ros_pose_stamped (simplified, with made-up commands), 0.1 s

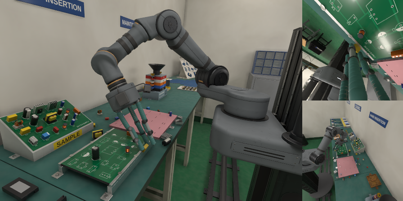R 349 205 59, -53 0 -85, 85 -1 -53, 31. Base. Camera 152 669 353, 36 -89 -28, -92 -39 5
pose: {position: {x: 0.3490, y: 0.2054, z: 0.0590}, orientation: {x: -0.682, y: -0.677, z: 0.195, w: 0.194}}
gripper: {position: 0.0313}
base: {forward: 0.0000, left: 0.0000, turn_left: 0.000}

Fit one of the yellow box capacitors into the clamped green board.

pose: {position: {x: 0.3525, y: 0.2046, z: 0.0580}, orientation: {x: -0.699, y: -0.693, z: 0.128, w: 0.126}}
gripper: {position: 0.0281}
base: {forward: 0.0000, left: -0.0001, turn_left: 0.000}
